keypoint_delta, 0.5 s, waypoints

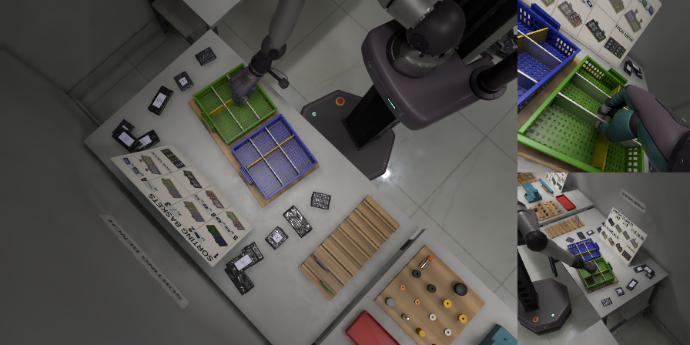R -51 1150 457, -6 100 -3, -82 -7 -57, 0, tips 15 39 124, 24 52 125, 6 52 125, -10 42 56, -22 42 51. Base. Camera 1972, 0 99 16, 100 0 0

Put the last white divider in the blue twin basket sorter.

R500509500511501508489499493t500489500i501512500m500511500r500500502l500499502 B500500500
